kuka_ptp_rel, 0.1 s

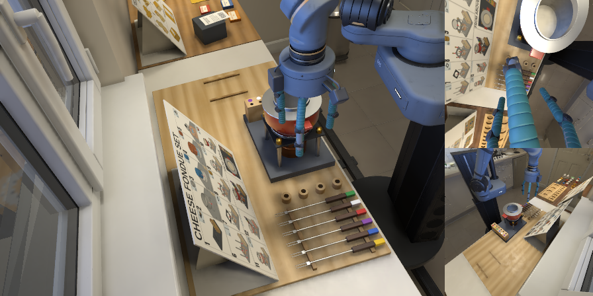R joints 24 -78 21 93 -22 77 52, 419 228 1064, 0 0 -100, -35 -94 0, 106. Torso joints 793. Base. Camera 561 801 1662, 5 -68 -73, -99 7 -13

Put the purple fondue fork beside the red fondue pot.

PTP_REL {A1 -0.04, A2 -0.18, A3 -0.12, A4 0.10, A5 -0.07, A6 0.00, A7 0.25}
SET_base({forward -6.6, left 30.1, turn_left -1.26})
